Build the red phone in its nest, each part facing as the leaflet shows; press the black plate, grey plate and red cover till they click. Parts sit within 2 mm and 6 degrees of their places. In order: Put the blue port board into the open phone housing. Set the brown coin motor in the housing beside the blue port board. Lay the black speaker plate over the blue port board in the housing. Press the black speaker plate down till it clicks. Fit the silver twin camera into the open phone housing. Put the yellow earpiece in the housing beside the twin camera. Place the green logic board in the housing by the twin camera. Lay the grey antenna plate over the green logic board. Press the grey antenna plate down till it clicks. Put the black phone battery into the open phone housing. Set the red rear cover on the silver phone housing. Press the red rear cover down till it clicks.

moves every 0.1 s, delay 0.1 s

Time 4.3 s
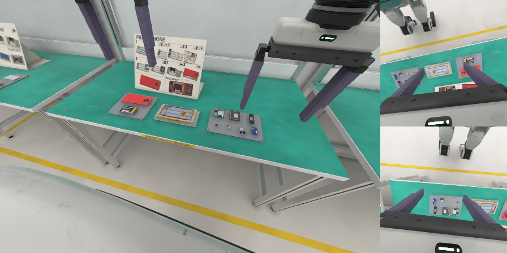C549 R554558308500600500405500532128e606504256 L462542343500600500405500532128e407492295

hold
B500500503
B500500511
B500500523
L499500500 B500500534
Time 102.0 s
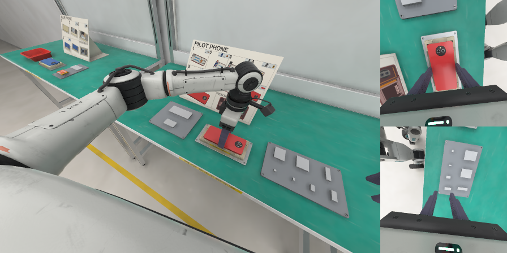C549 R613586270500600500552500585039e635531199 L539612326500600500448500415075e465549319

hold
hold
hold
L500498500
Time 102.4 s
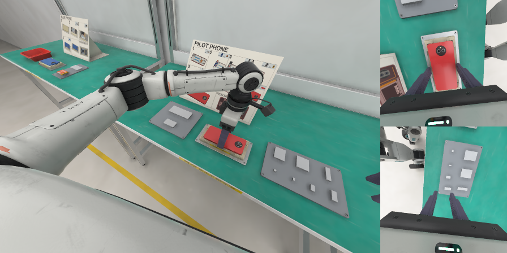C549 R613586270500600500552500585039e635531199 L539612327499600500448500415082e465549319

L500496500
L500494500
L500494500
hold
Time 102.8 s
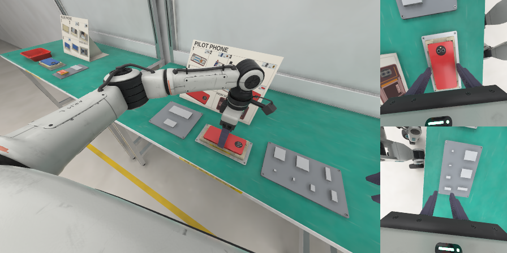C549 R613586270500600500552500585039e635531199 L539610327500600500448500415082e465548319

L500499500
hold
hold
L500500500500500500463
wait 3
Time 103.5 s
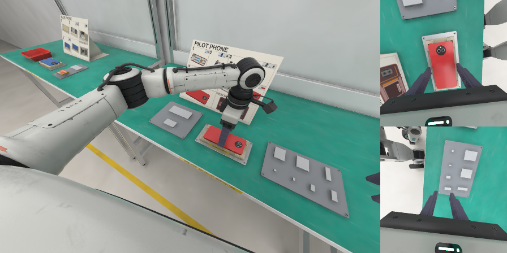C549 R613586270500600500552500585039e635531199 L539610327499600500448500415077e465548319

hold
hold
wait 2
L500501499
L501503499500500499500
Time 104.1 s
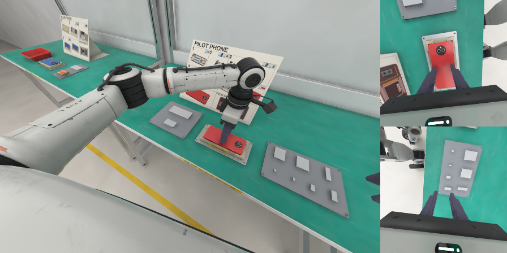C549 R613586270500600500552500585039e635531199 L539610326499600500448500415045e465548319

L501505499
L500506500
L500506500
L500508500
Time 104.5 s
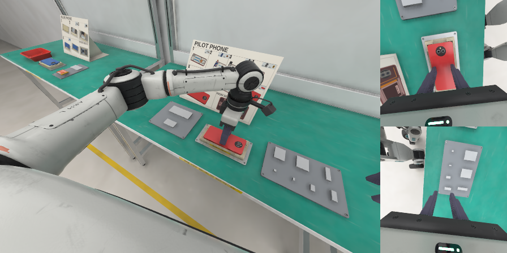C549 R613585270500600500552500585039e635531199 L540611326500600500448500415045e465549319

L500511500
L500514500
L499515500
hold
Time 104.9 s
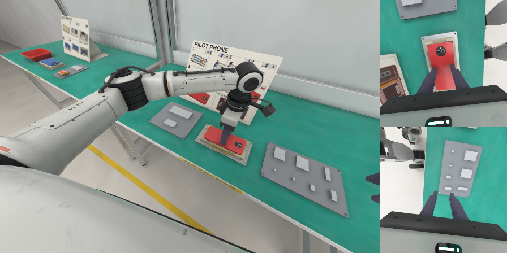C549 R613586270500600500552500585039e636531200 L540612327501600500448500415045e465549320

hold
L499506500
L499498500
L500494500
L500490500500500500540
L499486500500500500540
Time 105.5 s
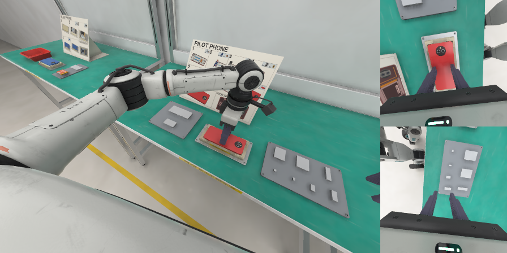C549 R613585270500600500552500585039e635531199 L540610326500600500448500415045e465548319

L497482500500500500540
L494475499500500500540
L490469498500500500531e491483503
L483464498e484480505
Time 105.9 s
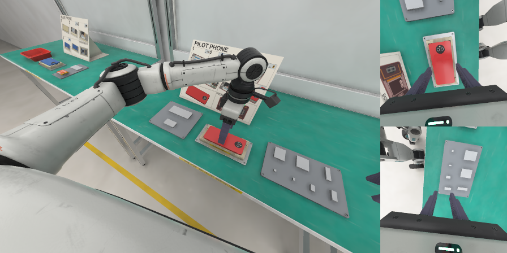C549 R613585270500600500552500585039e635531199 L538603326500600500448500415086e464545320

L476463497e478475505
L470466496e471472503
L467470495e467470502
L465480494e465479500
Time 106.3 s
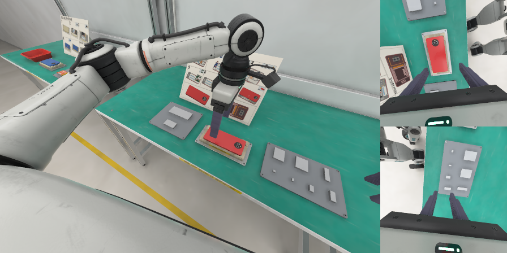C549 R613586270500600500552500585039e635531199 L528587325501600500448501415100e454534322

L467484495e466481498
L473492496e474485497
L482495498
L491498499
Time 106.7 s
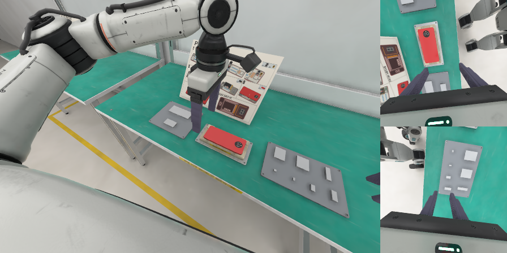C549 R613585270500600500552500585039e635531199 L514580323501600500448501415100e440525321

hold
hold
hold
hold
